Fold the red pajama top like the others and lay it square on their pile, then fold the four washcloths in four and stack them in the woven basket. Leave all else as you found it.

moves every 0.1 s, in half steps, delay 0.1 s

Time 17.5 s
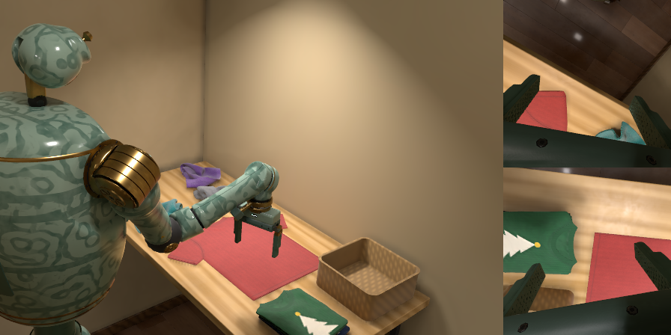C526 R514716557499600499415500552110e455689527 L425732603500600500415500552110e356658615

hold
R501500497
R503500493496498498500
R508500483491498494500
R514502471483496490500 L499498498
R521500459477494487500
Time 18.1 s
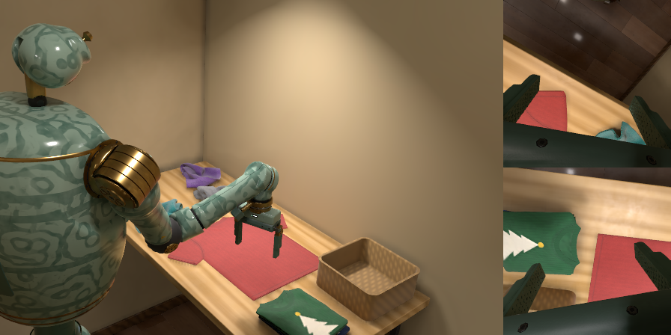C526 R515717555502600496414503552110e455690527 L425732603500600500415500552110e356658615

R526496449470492484500
R530492438462490480500e508512480
R535484430454486478500e509516474
R537472424447486476500e509516474
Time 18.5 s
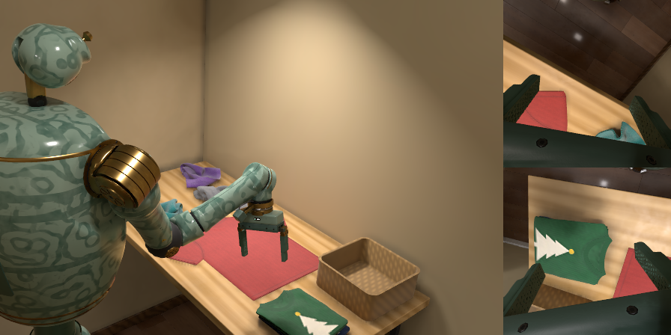C526 R521716544515595474413525543110e456692524 L425731603500600500415500552110e356658615

R540456420441486475500e508516473
R538440421433484473500e507516468
R536418425424482470500e508518463
R534388436414480467500e512518458
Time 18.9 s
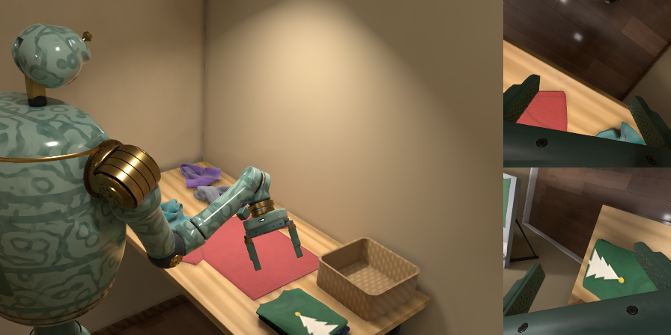C526 R530706527536570439417555514110e457695517 L425731603500600500415500552110e356658615

R530352458405478463500e520516455
R522330490403480464500e529510461
R516326520408482468500e536504471
R510330544418484471500e542498476
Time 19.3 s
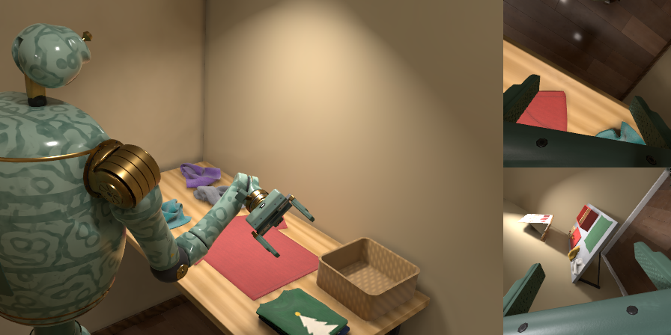C526 R536676518559506419436564458110e462698509 L425731603500600500415500552110e356658615

R501336558423488473500e545492481
R490338570423490473500e548490482
R475346585422494471500e551488482
R457356597420500468500e552484481
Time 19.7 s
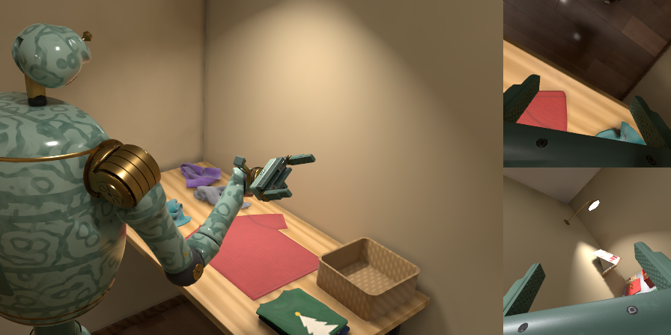C526 R537639530561449440452537420110e471697505 L425732603500600500415500552110e356658615

R441372608418506464500e553482478
R427394617417510460500e554480476
R415418623416514455500
R408446628417520453500
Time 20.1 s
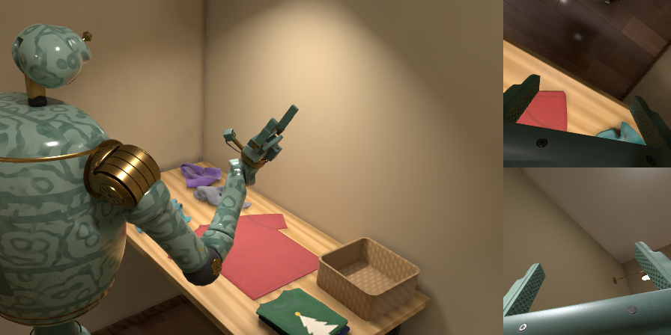C526 R525611554541410483452495412110e482693501 L425732603500600500415500552110e356658615

R402476630418524447500
R405510627417528443500
R414540619419530439500
R426570608422532435500
